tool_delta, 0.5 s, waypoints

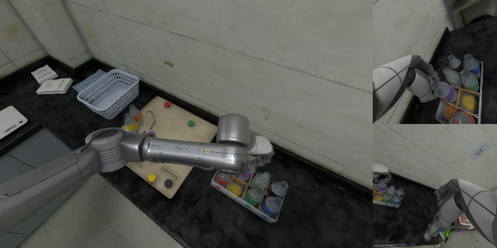R 276 264 -77, 0 100 0, 81 0 58, 104, tips 9 -10 133, 25 112 135, 7 113 135, -11 113 131. L 217 552 242, 0 100 0, -98 0 -19, 19, tips 15 -31 134, 25 -65 135, 6 -67 135, -11 -47 60. Base. Camera 1470, -2 80 60, 100 3 0

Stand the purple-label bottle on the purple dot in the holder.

R500500500 L501501537500500500485t497490497i499505498m500505498r500500500 B500500500
